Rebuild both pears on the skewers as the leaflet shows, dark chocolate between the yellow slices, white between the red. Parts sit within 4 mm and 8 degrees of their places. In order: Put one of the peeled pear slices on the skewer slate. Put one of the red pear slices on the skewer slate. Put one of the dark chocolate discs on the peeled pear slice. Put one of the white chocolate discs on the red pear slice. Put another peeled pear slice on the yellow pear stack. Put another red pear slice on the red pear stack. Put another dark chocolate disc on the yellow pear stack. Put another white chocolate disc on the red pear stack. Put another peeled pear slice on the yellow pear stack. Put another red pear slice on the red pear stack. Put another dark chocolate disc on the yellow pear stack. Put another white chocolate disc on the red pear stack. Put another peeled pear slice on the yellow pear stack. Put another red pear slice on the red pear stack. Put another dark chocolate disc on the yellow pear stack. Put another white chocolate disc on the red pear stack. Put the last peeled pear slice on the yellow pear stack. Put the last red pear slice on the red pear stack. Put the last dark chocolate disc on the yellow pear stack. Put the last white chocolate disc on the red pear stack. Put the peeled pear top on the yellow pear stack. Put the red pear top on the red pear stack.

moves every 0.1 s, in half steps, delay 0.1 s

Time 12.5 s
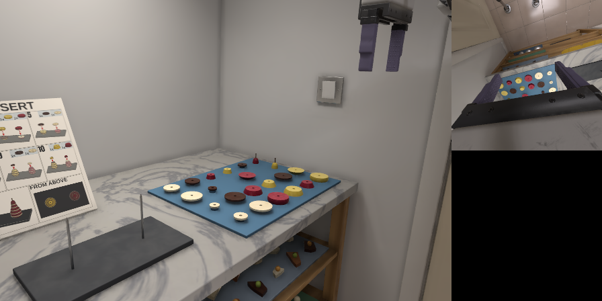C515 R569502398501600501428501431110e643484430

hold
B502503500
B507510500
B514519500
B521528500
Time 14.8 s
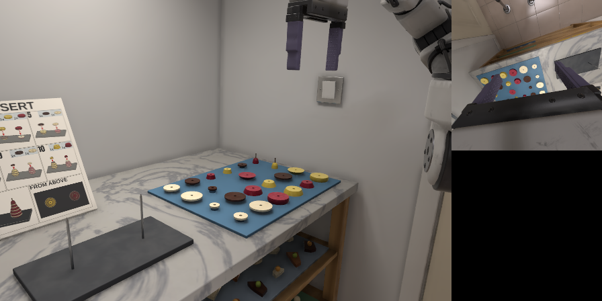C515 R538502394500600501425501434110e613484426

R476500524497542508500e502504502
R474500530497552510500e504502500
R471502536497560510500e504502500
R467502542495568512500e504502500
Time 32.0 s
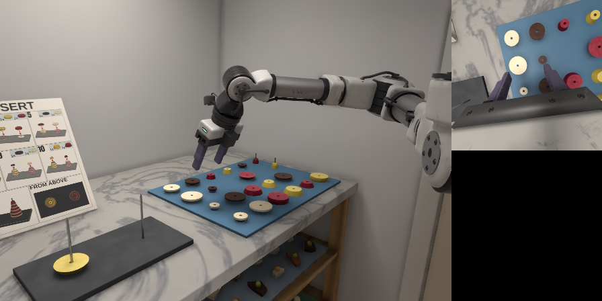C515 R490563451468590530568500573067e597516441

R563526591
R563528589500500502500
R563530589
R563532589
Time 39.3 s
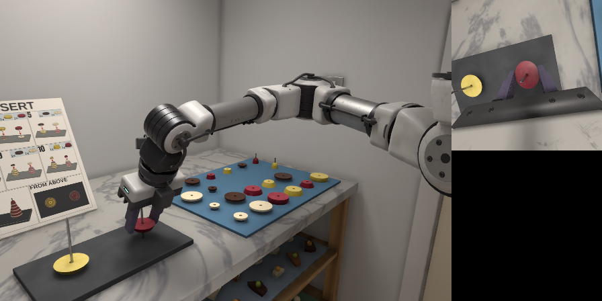C515 R459580396468590530568500573044e548518435

R500510500500500500523
R500502500
hold
hold
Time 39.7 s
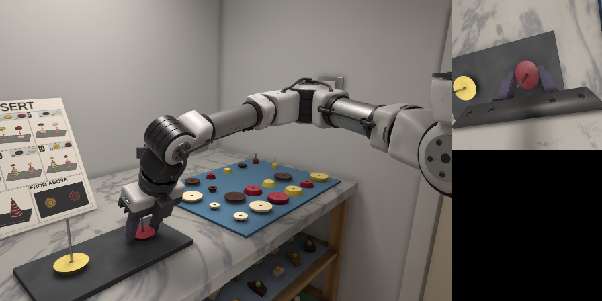C515 R459583396468590530568500573044e548519435

hold
hold
hold
hold
R500484500
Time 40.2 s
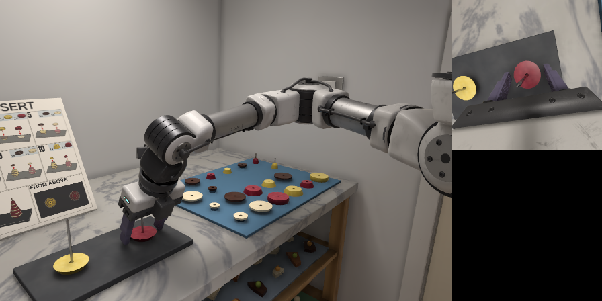C515 R459583396468590530568500573067e548519435

R500464500
R500432500
R502410500
R506396506
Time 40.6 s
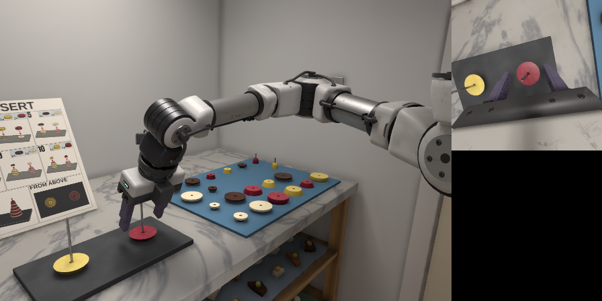C515 R459574396468590530568500573067e548516435

R515394515
R531404535
R546418550
R563440567500500500500
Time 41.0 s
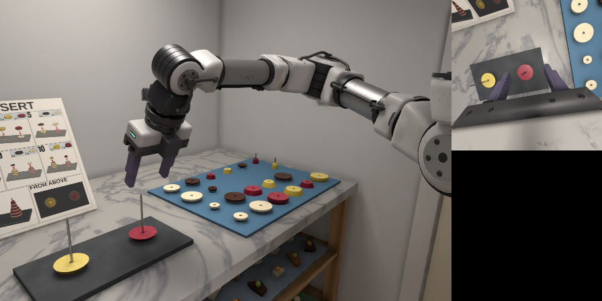C515 R463553401468590530568500573067e554506435

R570458576e599500522
R576476582
R576488582
R578498582
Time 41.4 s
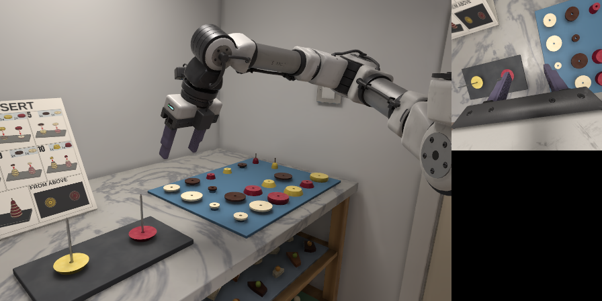C515 R478545416468590530568500573067e574505439

R578504582
R578512582
R578516582
R578520582
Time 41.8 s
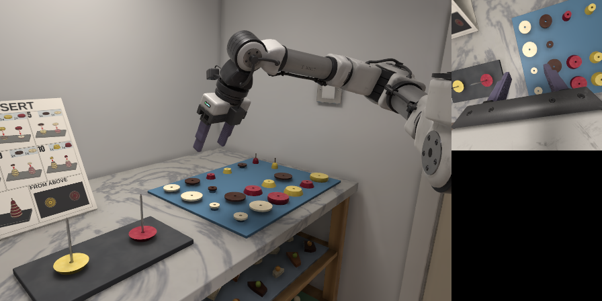C515 R493547433468590530568500573067e595509440

R578522582
R576526582
R574530580
R576532580
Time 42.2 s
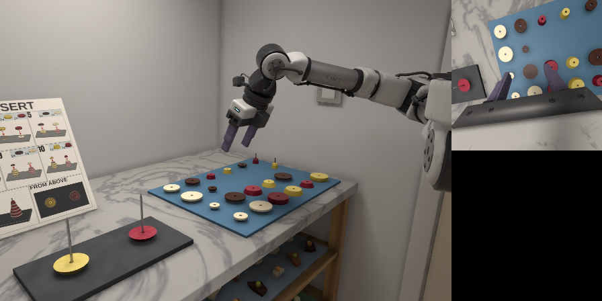C515 R509551450468590529568500573067e614516437

R576534580
R574538578e558544473
R572540576
R572544576
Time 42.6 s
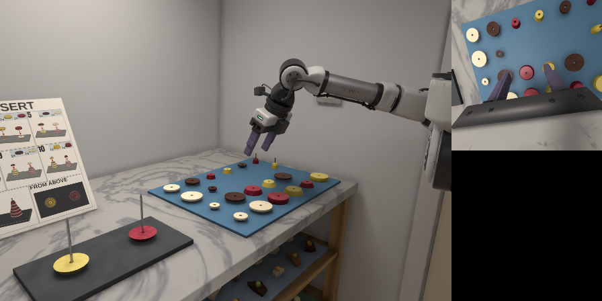C515 R524559466468590529568500573067e628524432

R572546576
R570552574
R567554569
R556554559
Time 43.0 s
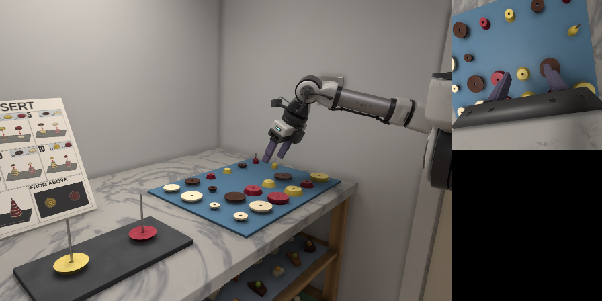C515 R538569482468590529568500573067e636532426

R543550545
R528542528
R515532515
R506518506
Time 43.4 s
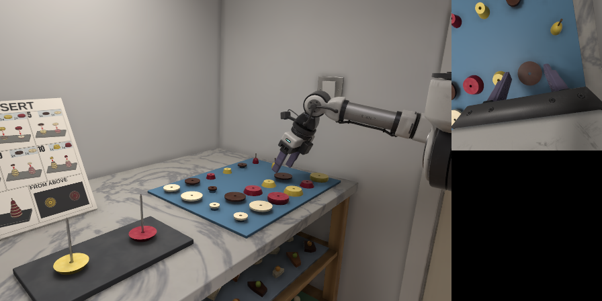C515 R546579491468590529568500573067e639538423

hold
hold
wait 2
R500506500
R500512500
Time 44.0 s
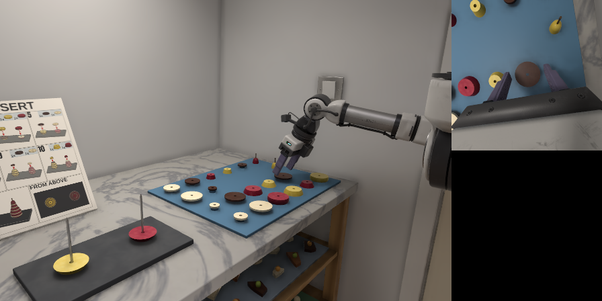C515 R546580491469590529568500573067e639539423

R500518500
R500518500
R500514500
hold
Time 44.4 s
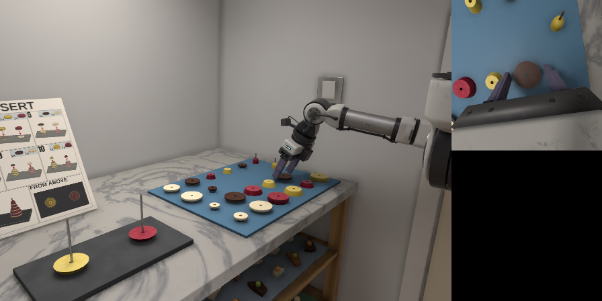C515 R546583491469590529568500573067e639540423

R500502500
R500500500500500502485
hold
hold
hold
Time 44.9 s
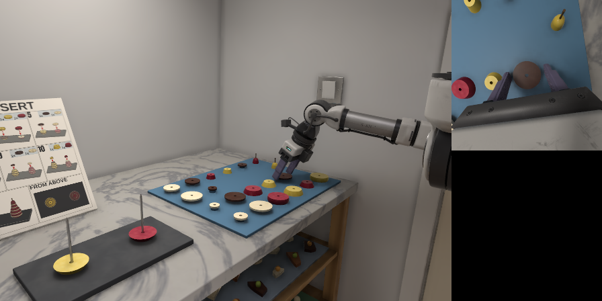C515 R546584491468590529568500573067e639541423

hold
hold
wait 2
R498484498
R492466493
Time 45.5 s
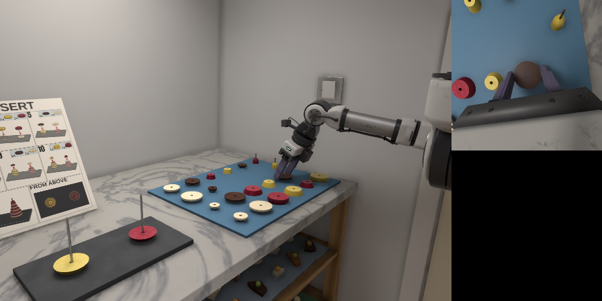C515 R546583491468590529568500573053e639541423

R474450472
R452448450
R433454431
R424460422
